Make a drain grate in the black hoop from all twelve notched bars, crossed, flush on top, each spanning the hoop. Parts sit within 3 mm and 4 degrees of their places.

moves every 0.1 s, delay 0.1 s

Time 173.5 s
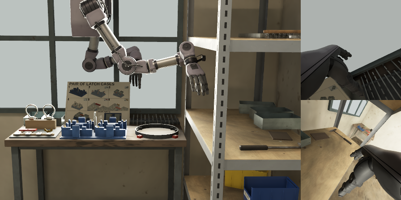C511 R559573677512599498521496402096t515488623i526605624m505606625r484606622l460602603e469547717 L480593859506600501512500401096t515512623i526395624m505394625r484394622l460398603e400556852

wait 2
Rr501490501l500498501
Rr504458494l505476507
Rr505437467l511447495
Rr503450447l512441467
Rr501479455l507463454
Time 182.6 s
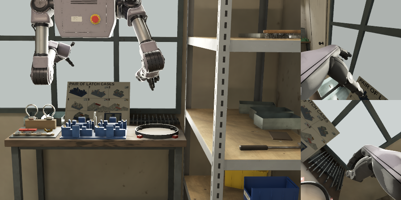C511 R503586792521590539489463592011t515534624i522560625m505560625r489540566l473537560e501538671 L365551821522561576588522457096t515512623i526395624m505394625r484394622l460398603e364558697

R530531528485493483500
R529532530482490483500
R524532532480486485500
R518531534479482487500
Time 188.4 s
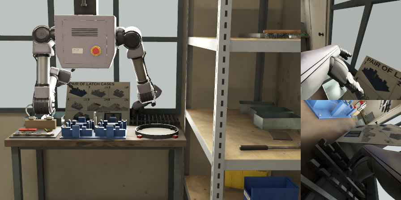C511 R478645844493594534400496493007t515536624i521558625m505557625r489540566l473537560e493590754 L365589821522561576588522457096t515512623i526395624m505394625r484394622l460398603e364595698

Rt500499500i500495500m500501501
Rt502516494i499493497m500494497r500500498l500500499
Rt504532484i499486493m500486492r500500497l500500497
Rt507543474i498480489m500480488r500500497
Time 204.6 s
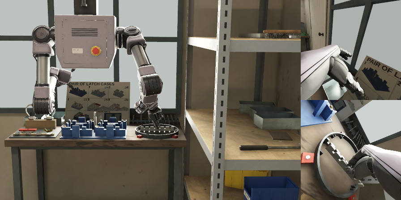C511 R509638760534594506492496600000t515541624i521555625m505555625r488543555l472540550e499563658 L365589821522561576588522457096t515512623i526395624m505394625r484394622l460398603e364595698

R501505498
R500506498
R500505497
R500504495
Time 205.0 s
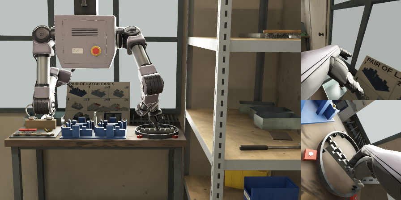C511 R509641759534594508490495599000t515541624i521555625m505555625r488543555l472540550e500563658 L365589821522561576588522457096t515512623i526395624m505394625r484394622l460398603e364595698

R501503494
R500504495
R500505498
R500507500
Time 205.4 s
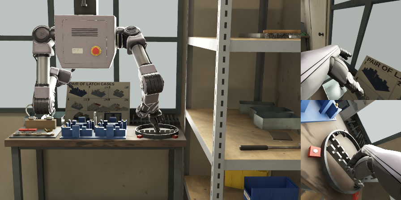C511 R509643757534594508490495599000t515541624i521555625m505555625r488543555l472540550e500562658 L365589821522561576588522457096t515512623i526395624m505394625r484394622l460398603e364595698

R500508500
R500508500
R500506500
R500503500
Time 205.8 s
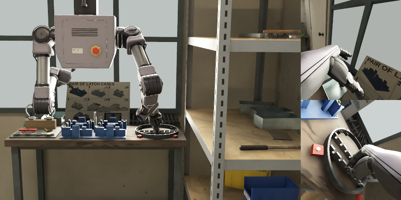C511 R509646757534594508490495599000t515541624i521555625m505555625r488543555l472540550e499563659 L365589821522561576588522457096t515512623i526395624m505394625r484394622l460398603e364595698

hold
hold
R500502500t505530485i499482492m500484491
Rt502511496i499494497m500494497
Rt500499500i500501500m500501500
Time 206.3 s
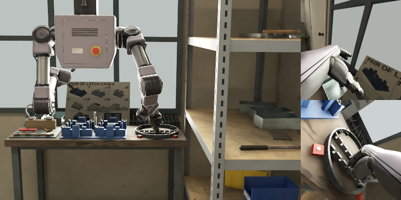C511 R509646757534594508490495599000t514540624i521555625m505555625r488543555l472540550e498564659 L365589821522561576588522457096t515512623i526395624m505394625r484394622l460398603e364595697

hold
Ri500501500m500501500
Rt500500499i500501500m500501500
Rt500498500i500503500m500503500
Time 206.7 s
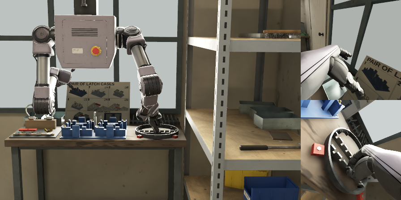C511 R509647757534594508490495599004t514538624i521558625m505557625r488543555l472540550e498564659 L365589821522561576588522457096t515512623i526395624m505394625r484394622l460398603e364595697

Rt500498500
hold
R500498500t500498500i500499500r500499503l500499503
R500496500i500499500r500499505l501498505
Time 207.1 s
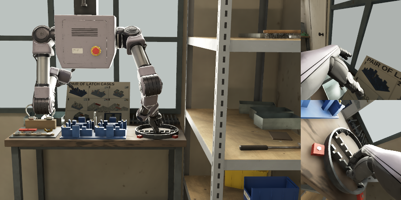C511 R509647757534594508490495599009t514536624i522560625m505559625r488543555l472540551e498564659 L365589821522561576588522457096t515512623i526395624m505394625r484394622l460398603e364595698

R500490500t501498500r500499505l501498506
R500483503500499500500i500501500r500499505l500499505
R497477514500494500500r500499505l500500504
R492476528500489500500r500499504
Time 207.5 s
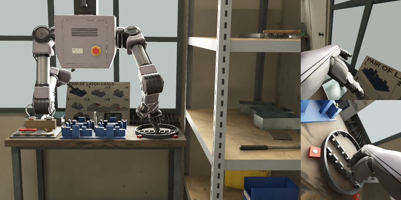C511 R509642758534594508488495599011t515534624i522560625m505559625r488542562l473538557e500562658 L365589821522561576588522457096t515512623i526395624m505394625r484394622l460398603e364595698

R488482540500485500500r500499503
R486490546500483500500
R487495548500482500500
R486497549500481500500
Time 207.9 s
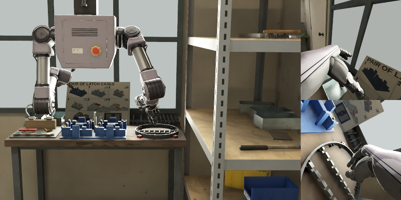C511 R504635775531594516467495594011t515534624i522560625m505559625r489540566l473538559e502570665 L365589821522561576588522457096t515512623i526395624m505394625r484394622l460398603e365595697

R486498549500481500500
R486499547500481500500
R487499548500481500500
R487498548500481500500
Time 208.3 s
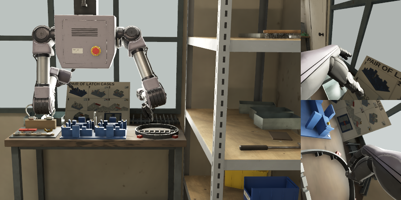C511 R499635796526594524442495581011t515534624i522560625m505559625r489540566l473538559e505582684 L365589821522561576588522457096t515512623i526395624m505394625r484394622l460398603e365595697

R488498547499482500500
R489499547499482500500
R493499544500481500500
R498499539500481500500
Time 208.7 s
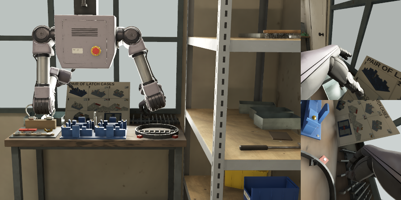C511 R494634817519594529423496563011t515534624i522560625m505559625r489540566l473538559e505590706 L365589821522561576588522457096t515512623i526395624m505394625r484394622l460398603e365595697

R505500533500481500500
R509501529500481501500
R515501524500481501500
R520501520500482500500
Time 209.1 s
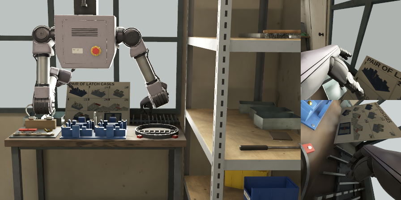C511 R496634831510594533408496539011t515534624i522560625m505559625r489540566l473538559e510590726 L365589821522561576588522457096t515512623i526395624m505394625r484394622l460398603e365595697

R522502518500482500500
R522502518500482500500
R521502518500482500500
R520504517500483500500
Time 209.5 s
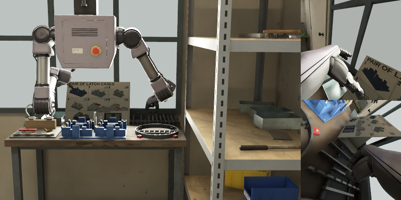C511 R505635838501594535401496513011t515534624i522560625m505559625r489540566l473538559e517585741 L365589821522561576588522457096t515512623i526395624m505394625r484394622l460398603e364595697

R516508514500486500500
R512511511500490500500
R507511505500494499500
R503510501500497499500
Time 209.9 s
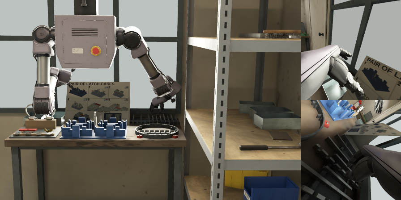C511 R511638844494594534400495495011t515534624i522560625m505559625r489540566l473538559e516580756 L365589822522561576588522457096t515512623i526395624m505394625r484394622l460398603e365595697

hold
R500502500
hold
hold
R500506500
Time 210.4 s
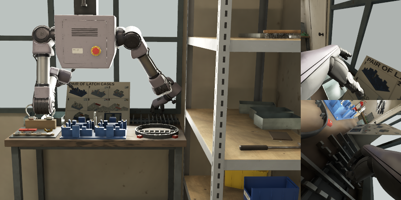C511 R511640844494594534400496493011t515534624i522560625m505559625r489540566l473538559e514579758 L365589821522561576588522457096t515512623i526395624m505394625r484394622l460398603e364595698

R500512501
R500512501
R500508500
R501505499
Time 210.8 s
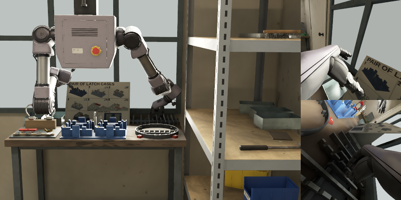C511 R511644844494594534400496493011t515534624i522560625m505559625r489540566l473538559e513579760 L365589821522561576588522457096t515512623i526395624m505394625r484394622l460398603e364595698

hold
Rt500500501m500501501
Ri500499500m500500501
Rt500503500i500496500m500497500
